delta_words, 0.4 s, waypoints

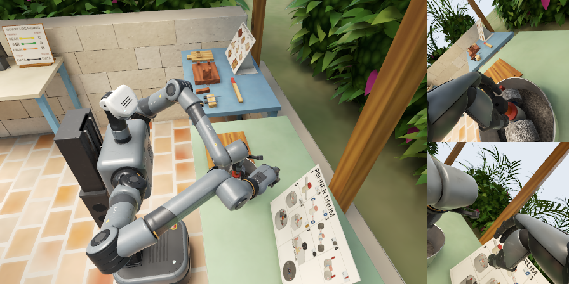R 171 721 580, 37 87 34, 64 -50 58, 36, tips 17 20 123, 26 73 125, 6 73 125, -13 41 66. L 90 870 795, -1 100 0, 1 0 -100, 47, tips 17 -15 123, 26 -79 125, 6 -79 125, -13 -40 66. Base. Camera 1011, -1 67 74, 100 2 0

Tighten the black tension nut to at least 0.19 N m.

R right 0 close 1t500500500i500500500m500500500r500500500 L right 0 tipaway 0 close 9t500495500i500505500m500505500r500500500 B500500500
